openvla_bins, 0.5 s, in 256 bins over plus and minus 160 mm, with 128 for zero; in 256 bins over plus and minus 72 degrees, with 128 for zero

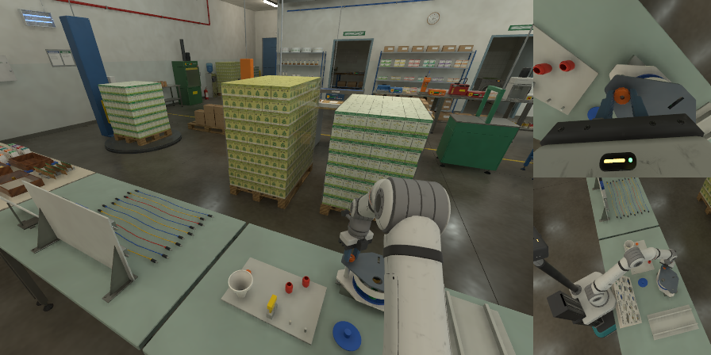R 322 303 860, 0 88 48, 95 -15 29, 28. Base. Camera 838, 0 -88 -48

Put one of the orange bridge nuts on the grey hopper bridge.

128 128 128 128 155 142 89 128 128 128
